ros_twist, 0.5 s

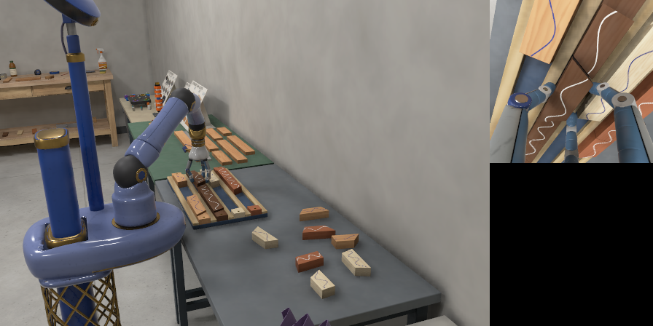R 392 445 64, 0 0 -100, 100 -1 0, 60, tips 0 -37 151, 33 20 150, -33 20 151. Base. Camera -59 -1550 807, 30 90 -32, 95 -32 -3

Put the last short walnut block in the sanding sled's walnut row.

twist: {linear: {x: -0.001, y: 0.001, z: -0.013}, angular: {x: 0.00, y: 0.00, z: 0.00}}
gripper: {position: 0.045}
thumb: {thumb_x: 0.000, thumb_y: 0.000, thumb_z: 0.000}
index: {index_x: 0.000, index_y: 0.000, index_z: 0.000}
middle: {middle_x: 0.000, middle_y: 0.000, middle_z: 0.000}
cmd_vel: {linear: {x: 0.000, y: 0.000}, angular: {z: 0.000}}
